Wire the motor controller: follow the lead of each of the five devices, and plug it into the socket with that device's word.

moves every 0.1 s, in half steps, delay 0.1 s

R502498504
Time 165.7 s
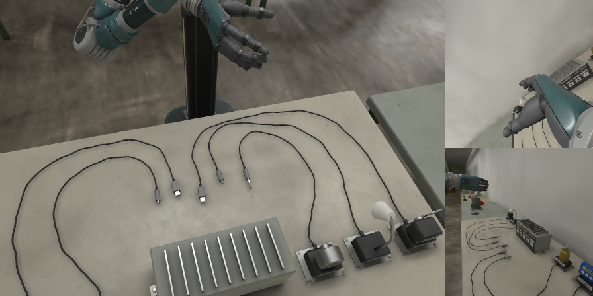C557 R526603383598513483483502402096t515488623i521606624m504606625r487607622l472604602e424652432

B504500500
B515499500
B528498500
B536497501
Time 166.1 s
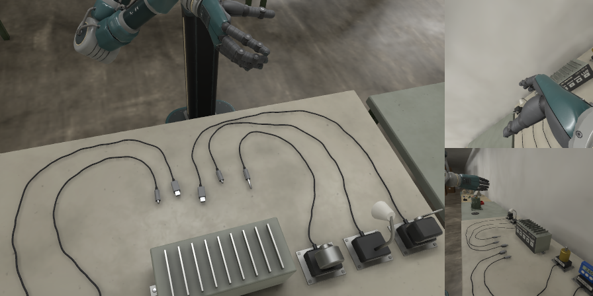C557 R526602381598513483483502402096t515488623i521606624m504606625r487607622l472604602e425652430

B536497501
B529498501
R501498508 B515499500
hold
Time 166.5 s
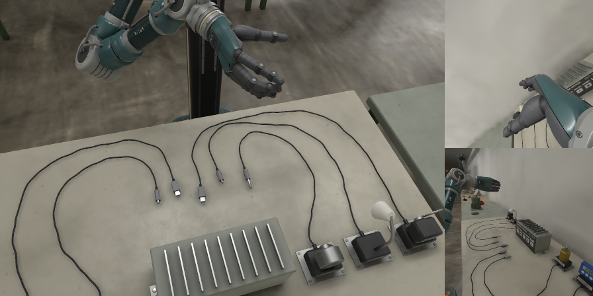C557 R531603365598514484483503401096t515488623i521606624m504606625r487607622l472604602e429652415

hold
hold
hold
hold
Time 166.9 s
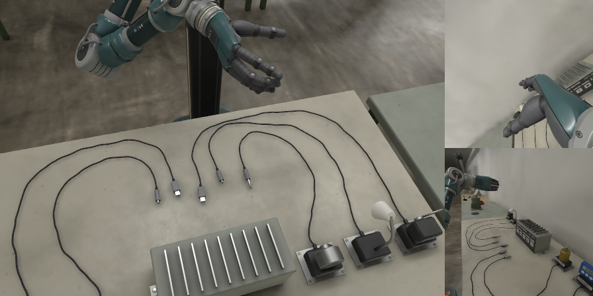C557 R530602368598513483483502402096t515488623i521606624m504606625r487607622l472604602e429652415

hold
hold
hold
hold
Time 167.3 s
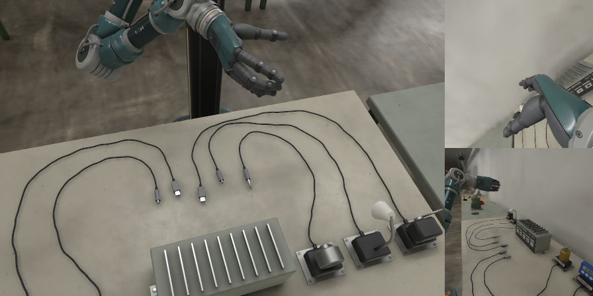C557 R531603366598513483483503401096t515488623i521606624m504606625r487607622l472604602e429652415

hold
Rm500497500
Ri498500500m500480498r500487501l500497502
Ri496500500m501453483r500460494l502476507
Ri495500500m502445459r502439468l506444494
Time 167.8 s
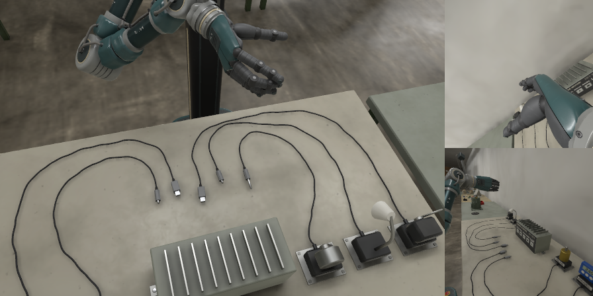C557 R531603366598513483483503402096t515488623i520606624m504592624r487598622l472602604e429652415

Rm502462454r503450451l507440465
Ri498500500m501485468r502476457l504463454
Rr501495479l501492468
Rl500501486
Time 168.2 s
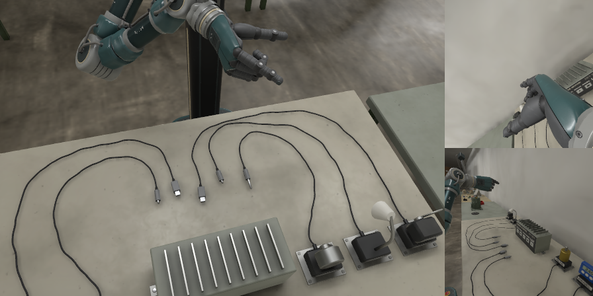C557 R531603366598513483483503402071t515488623i516605624m506544576r490539573l478537568e429652415

Rt500501500i500499500r500501495l501501494
R492512501502502502500t500506501i500493501r500501495
R480528498505508507500t500511501i500488501
R462550494509514511500t500514500i500485497
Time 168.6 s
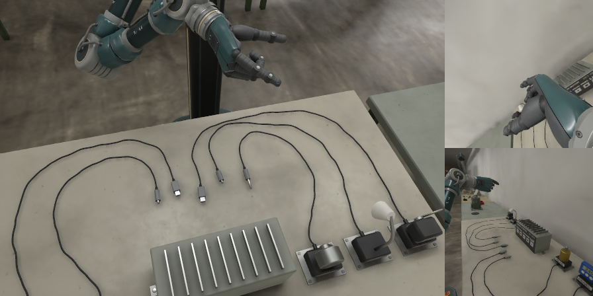C557 R529606366597516481480504402061t515494624i516598625m506543575r490540566l479539559e427652417

R451568490512520515500t500513496i500486491
R445574490516524520500t499512489i500487483e459496542
R447574490518526522500t501512484i501489487e466492530
R451570490518528522500t501509487i501490493e477494524
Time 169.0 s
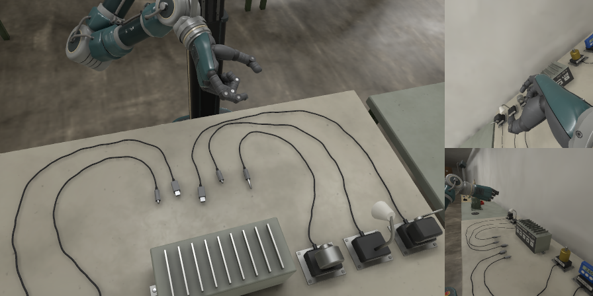C557 R517622363590531468464511408034t516512614i516578610m506543575r490540566l479539559e420652425

R453566491518528522500t501511492i501490498e486498517
R455562491518526522500t501510497i501494499
R457562491518526522500t500506499
R457560491518528522500t500506498i502491496m501500498r500500498l500500499
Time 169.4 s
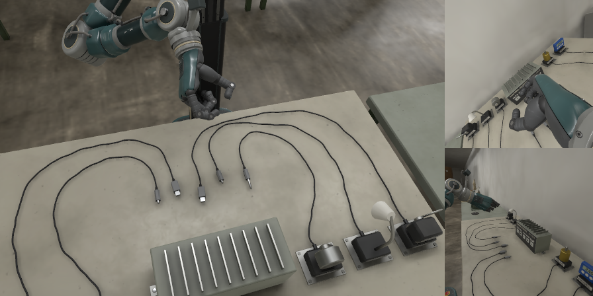C557 R506636360576549457444515418018t517523606i517569608m506543575r490540566l479539559e418652428

R456558493518528522500t500498500i500498500m500501500r500501500l500500501
R458558493518526522500t500501500r500500501l500500501
R457560491518526522500t500504499i500496499m500501500r500501500l500501500e503500494
R457560491518526522500t500499500i500501500r500500499l500500499e505500494
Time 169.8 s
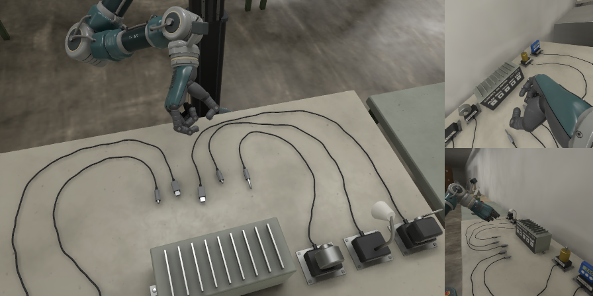C557 R496650357557566451427514433014t517526606i518566607m506544574r490540566l479539560e420653428

R457562491518526522500t501500501i500502501m500499500r500499500l501500500e509504495
R459566491518526522500r500500501l500499500e512508497
R459572491518526522500m500500501e514510498
R463578492516526522500t500501500e516512500
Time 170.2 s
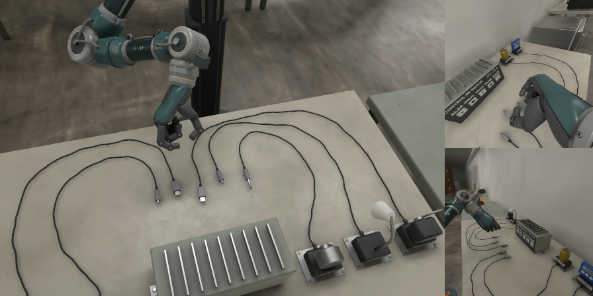C557 R486663355539578452415510448014t517526607i518567608m506543574r490540566l479539559e421654427

R465588492516526522500e520516502
R470594495514524518500e519518506
R478598498513518513500e517520512
R486582498507510509500e513516513
